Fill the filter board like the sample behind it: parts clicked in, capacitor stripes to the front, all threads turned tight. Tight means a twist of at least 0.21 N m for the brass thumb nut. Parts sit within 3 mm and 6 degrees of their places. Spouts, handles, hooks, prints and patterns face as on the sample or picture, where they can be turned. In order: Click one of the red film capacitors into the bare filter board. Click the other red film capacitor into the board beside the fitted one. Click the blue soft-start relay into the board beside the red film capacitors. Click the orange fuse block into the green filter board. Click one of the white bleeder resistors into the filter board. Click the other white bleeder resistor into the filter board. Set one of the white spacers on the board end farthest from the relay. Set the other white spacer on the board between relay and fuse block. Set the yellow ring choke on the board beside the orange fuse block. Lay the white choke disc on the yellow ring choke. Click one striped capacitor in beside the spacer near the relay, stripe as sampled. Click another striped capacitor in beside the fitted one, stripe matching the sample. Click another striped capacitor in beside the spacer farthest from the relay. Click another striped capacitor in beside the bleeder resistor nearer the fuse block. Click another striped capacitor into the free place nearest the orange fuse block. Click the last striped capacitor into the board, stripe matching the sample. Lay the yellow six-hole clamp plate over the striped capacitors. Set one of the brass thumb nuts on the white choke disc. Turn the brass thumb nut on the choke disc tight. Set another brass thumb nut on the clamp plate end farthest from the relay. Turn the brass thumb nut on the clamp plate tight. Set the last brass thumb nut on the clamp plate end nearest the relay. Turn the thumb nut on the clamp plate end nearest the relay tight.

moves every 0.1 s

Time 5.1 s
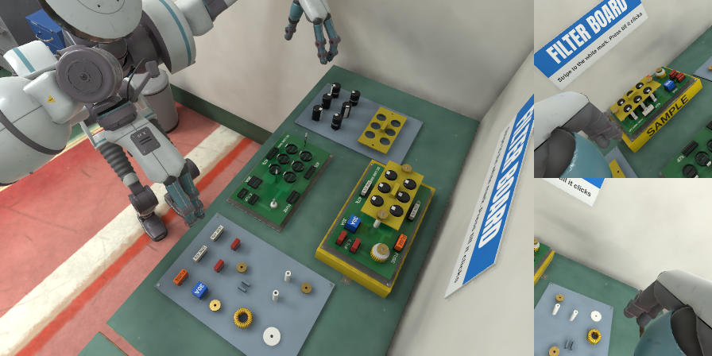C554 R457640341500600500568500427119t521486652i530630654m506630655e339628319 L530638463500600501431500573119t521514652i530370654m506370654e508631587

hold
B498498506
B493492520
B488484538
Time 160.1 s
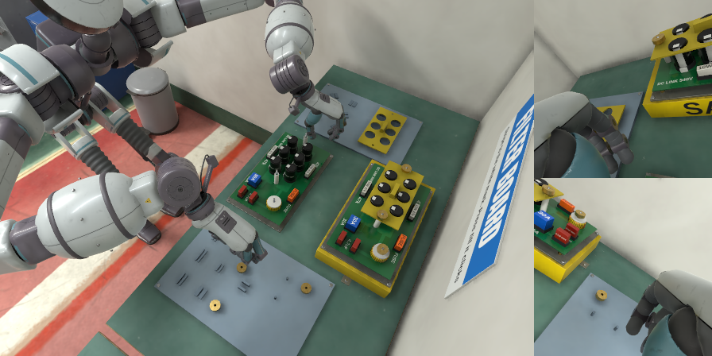C554 R486693334501600500584499445034t523521639i523596640m509554592e355651309 L551698438502600501400502492039t521472653i534413654m509413654e512637550

L549499523499515499500e491509533
L549497522499515498500e491509531
L549499523499515498500e492510526
L549501523499515498500e493508521
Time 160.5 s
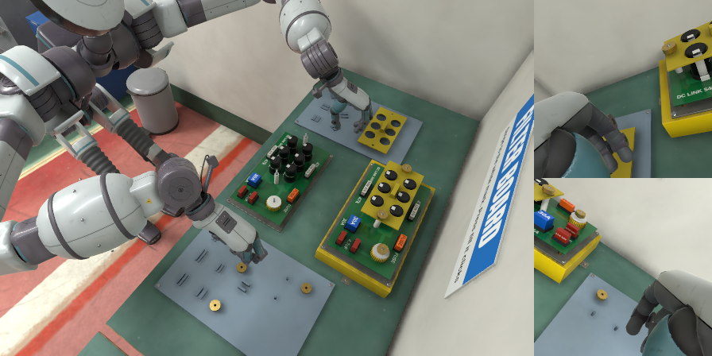C554 R486693334501600500584499445034t523521639i523596640m509554592e356652309 L572698448503600500401503515041t521473653i534412654m509412654e508641562

L549502523499515498500
L550502523499515498500
L549505522498515499500
L547507522498514499500e500508504
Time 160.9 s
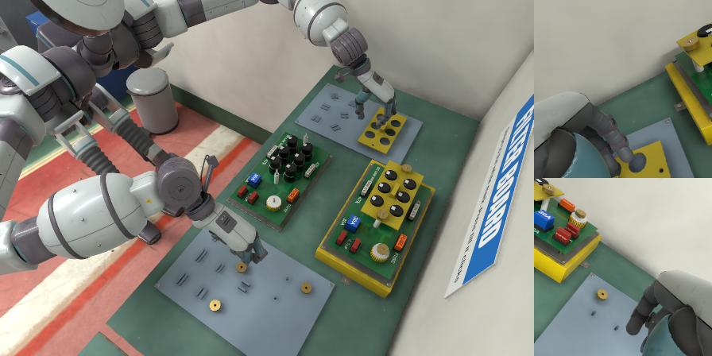C554 R486693334500600500584499445034t523521639i523596640m509554592e356652309 L593699459504600499407504536041t521473653i534412654m509412654e506645567

L542511520499513498500e501507500
L534515516499511498500e502508498
L522519510499508499500
L511520504499505499500
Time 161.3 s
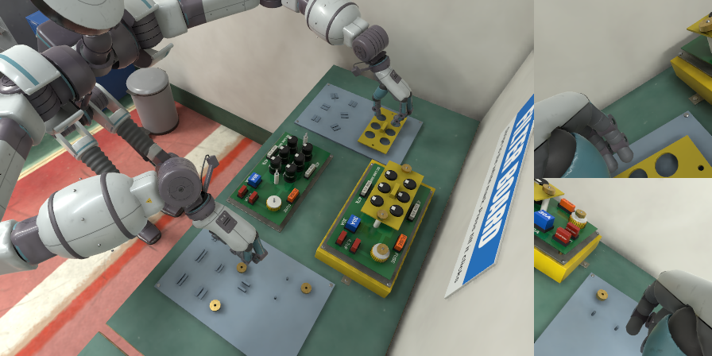C554 R486693334500600500584499445034t523521639i523596640m509554592e356652309 L607705466505600497414506551041t521473653i534412654m509412654e507648567

L504513501
L501505501
hold
hold
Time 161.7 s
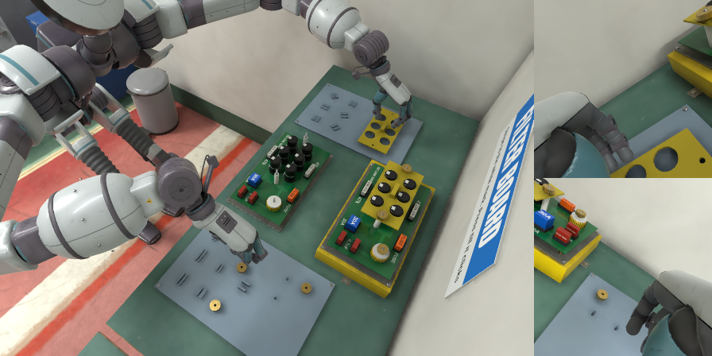C554 R486693334500600500584500445034t523521639i523596640m509554592e356652309 L608708466505600496415507553041t521473653i534412654m509412654e507650567

L499507500t500498500i500501500m500501500
L499514501t500495500i500504500m500504500
L500515501
L500512500t500496500i500504500m500504500
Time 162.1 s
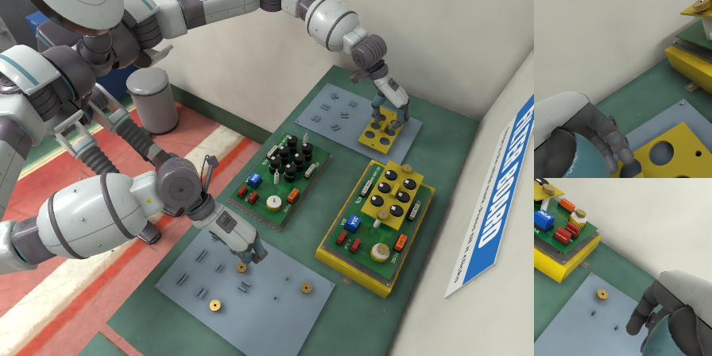C554 R486693334500600500584500445034t523521639i523596640m509554592e356652309 L608712466505600496415507553034t521469653i534415654m509415654e507651567

L500508500t500497500i500504500m500504500
L500505500t500497500i500504500m500504500
L500503500t500497500i500504500m500504500
Lt500497500i500505500m500504500
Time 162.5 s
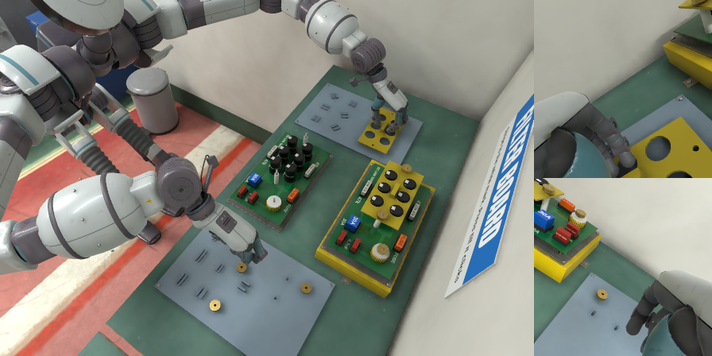C554 R486693334500600500584500445034t523521639i523596640m509554592e356652309 L608715466506600496415507553026t522466653i534419654m509420654e507652567

Lt500497500i500505500m500504500
Lt500497500i500505500m500504500
Lt500496500i500505500m500504500
Lt500496500i500505500m500504500
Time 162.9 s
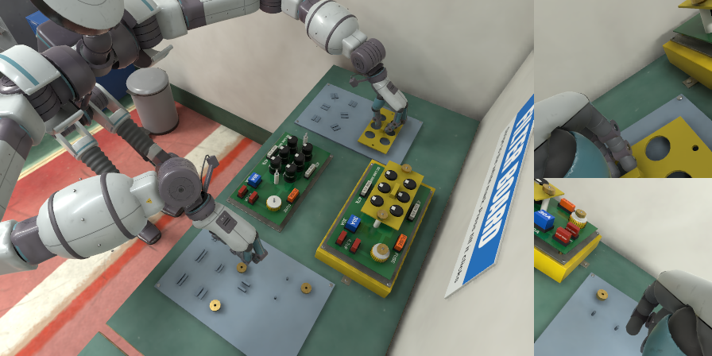C554 R486693334500600500584500445034t523521639i523596640m509554592e356652309 L608715466506600496415507553017t522462653i534426655m509425654e507652567

Lt500496500i500505500m500504500
Lt500496500i500505500m500504500
Lt499496500m500504500
Lt499501500i499500500m500501500
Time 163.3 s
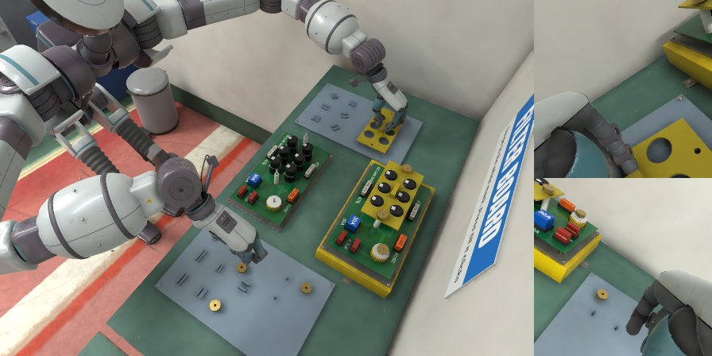C554 R486693334500600500584500445034t523521639i523596640m509554592e356652309 L608715466506600496415507553009t522459654i534430655m509429655e507652567

Lt500492497i498505498m500503498
Lt502483494i498509496m500506496
L500498500t503476491i498512495m499510495
L499484500t503478493i498511496
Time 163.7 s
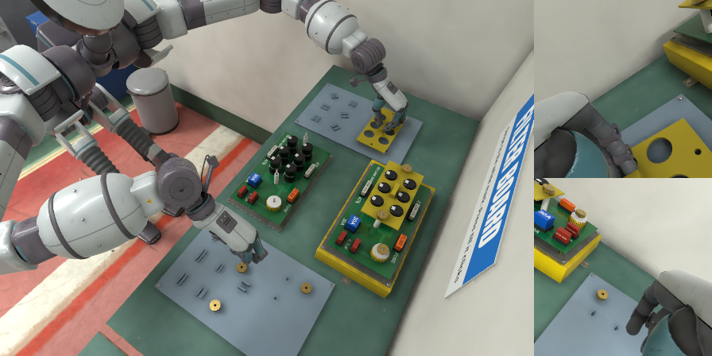C554 R486693334500600500584500445034t523521639i523596640m509554592e356652309 L608714466505600496415506553007t521457652i534431654m509430654e507652567

L497468499e499487501
L491457495m500509496e498483502
L482453491e497483504
L472459487e496487506
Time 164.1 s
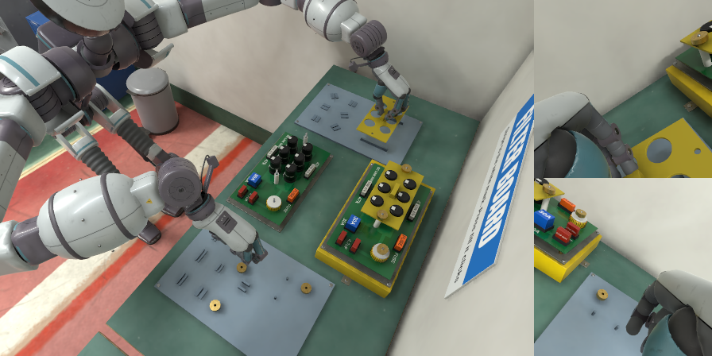C554 R486693334500600500584500445034t523521639i523596640m509554592e356652309 L604699464506600496415507553006t522457653i534431655m509430654e506647568

L464467483e496487505
L458478480e496489505
L455486479e497493504
L453493478e498497503
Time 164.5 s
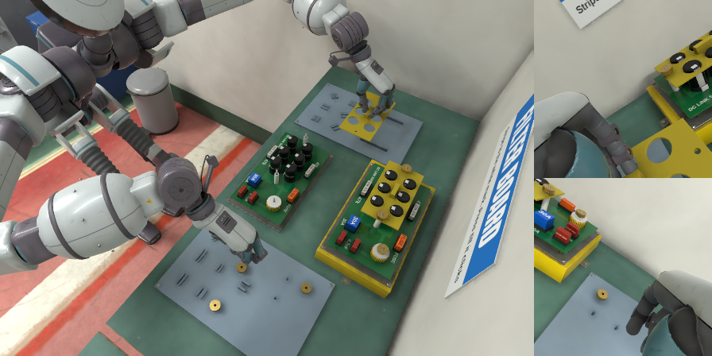C554 R486693334500600500584500445034t523521639i523596640m509554592e356652309 L584688454506600496415507552006t522457653i534431655m509430654e504642571

L452497477e499497501
L452499477500499501500e500494498
L452499477e502495494
L452499476e503496493
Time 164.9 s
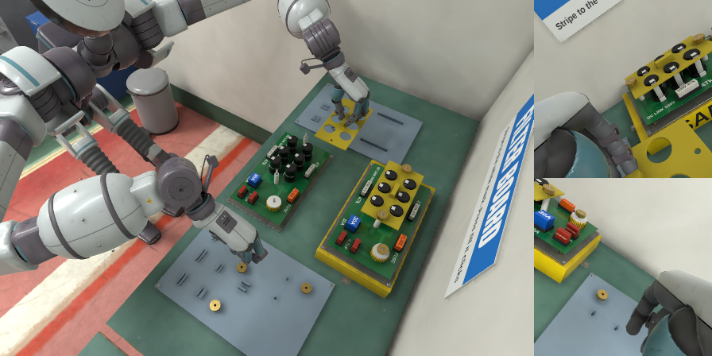C554 R486693334500600500584500445034t523521639i523596640m509554592e356652309 L564687444506600496415507551006t522457653i534431655m509430654e504640570

L452501477e504495489
L452501477e504492488
L452501477e505491485
L453502477e506492482
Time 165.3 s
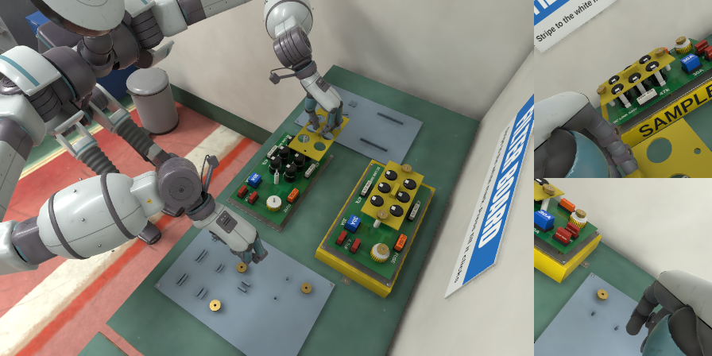C554 R486693334500600500584500445034t523521639i523596640m509554592e356652309 L543688433506600496415507551006t522457653i534431655m509430654e506638565

L454504478e507495479
L458508481e507497479
L466511484e506498482
L478515490e504499487
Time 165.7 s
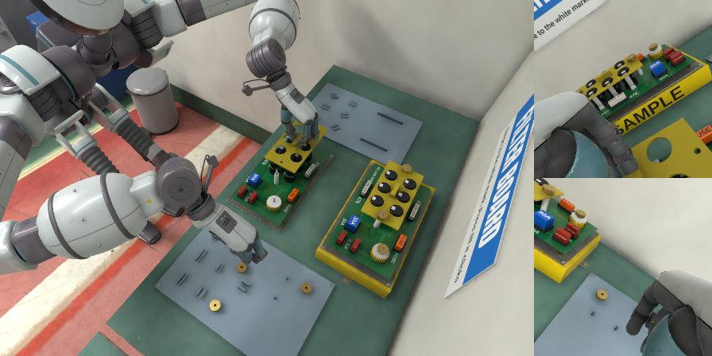C554 R486693334500600500584500445034t523521639i523596640m509554592e356652309 L527692425506600496415507551006t522457653i534431655m509430654e509636557

L488518495e503503493
L496511498e502505498
hold
hold
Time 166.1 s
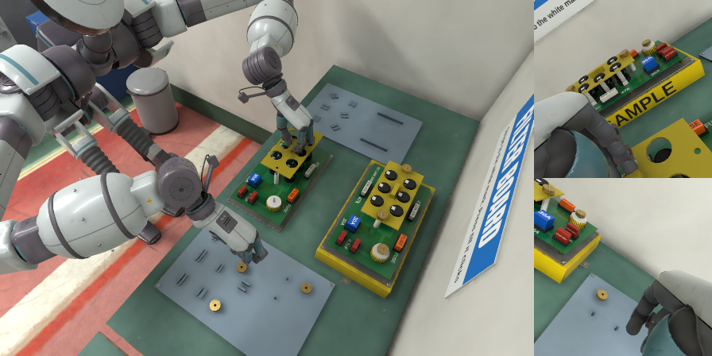C554 R486693334500600500584500445034t523521639i523596640m509554592e356652309 L525696424506600496415507551006t522457653i534431655m509430654e510637555

hold
hold
L499502500500499500500
L499504501
L499505501
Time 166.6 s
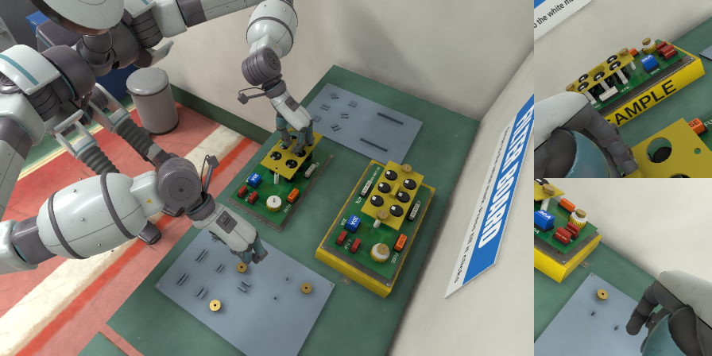C554 R486693334500600500584500445034t523521639i523596640m509554592e356652309 L525697424506600496414507551006t522457653i534431655m509430654e510638555

L500505501
L500506500
L500506500
L500505500
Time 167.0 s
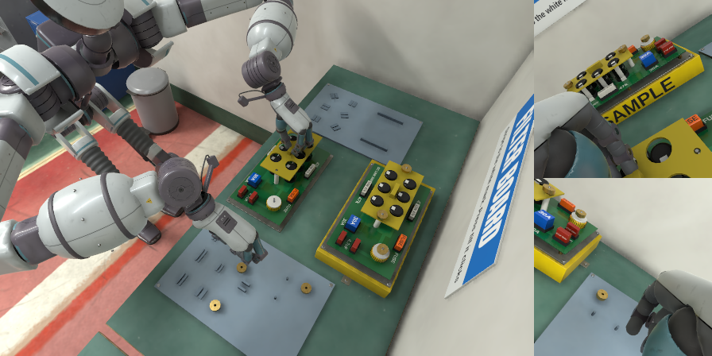C554 R486693334500600500584500445034t523521639i523596640m509554592e356652309 L525699425506600496414507551006t522457653i534431655m509430654e510639555

L500505500
L500506500
L499506500
L500505500
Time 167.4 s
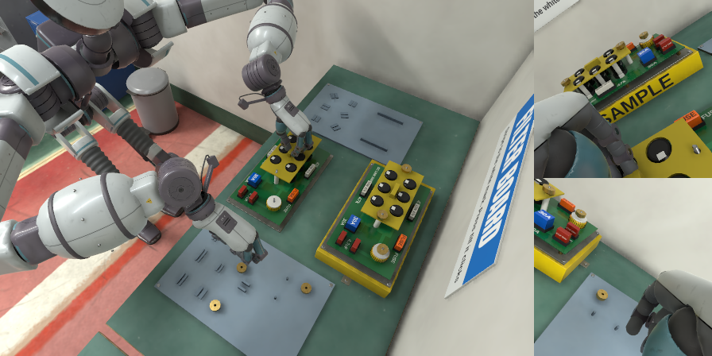C554 R486693334500600500584500445034t523521639i523596640m509554592e356652309 L525702425506600496414507551006t522457653i534431655m509430654e511640555

L500504500
L500503500
L500500500
hold
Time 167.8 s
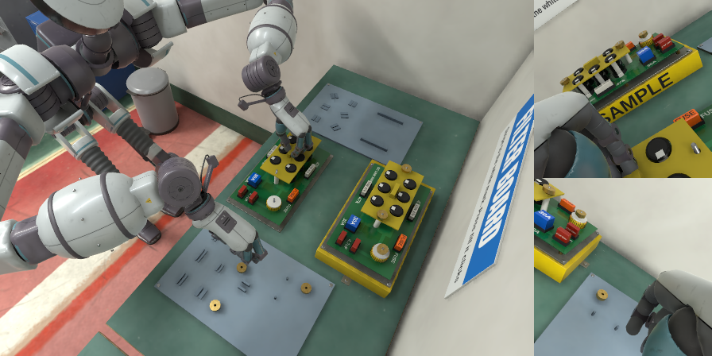C554 R486693334500600500584500445034t523521639i523596640m509554592e356652309 L525703425506600496414507551006t522457653i534430655m509429654e511641555

hold
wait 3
Rt500499501i500501502
Rt501494506i499508508
Rt502483512i498520512
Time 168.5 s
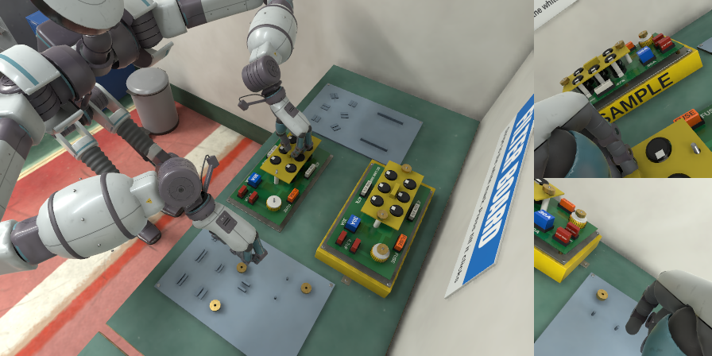C554 R486693334500600500584500445042t524516643i522602647m509554592e356652309 L525703425506600496414507551006t522457653i534430655m509430654e511641555

Rt499474512i498527510
Rt496474506i500520504
Rt501483501i501510500
Rt499492499i501504499
